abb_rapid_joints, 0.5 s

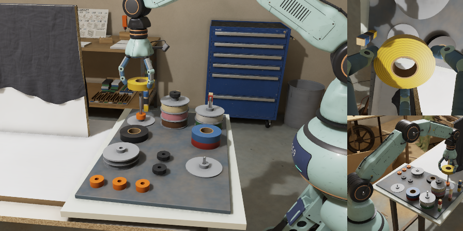R joints 17 45 63 2 68 -90, 597 -189 225, -2 1 -100, 31 95 0, 88, tips 0 -53 147, 45 25 146, -45 25 146. Torso joints 301. Base. Camera 411 840 554, 6 -91 -41, -100 -7 2
MoveAbsJ [17.5,44.8,62.6,2.0,67.9,-90.4], vmax, fine, tool0;
g_MoveTo 87.7;
Set_thumb [0.0,-52.9,146.6];
Set_index [44.9,25.2,146.5];
Set_middle [-44.5,25.1,146.4];
Set_torso [301.3];
Set_base [0.0,0.0,0.0];

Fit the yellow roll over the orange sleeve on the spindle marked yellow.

MoveAbsJ [17.4,51.8,65.0,2.1,57.9,-90.5], vmax, fine, tool0;
g_MoveTo 73.2;
Set_thumb [0.0,-41.2,145.5];
Set_index [28.2,16.4,143.7];
Set_middle [-27.0,15.5,143.4];
Set_base [-0.1,0.0,0.0];
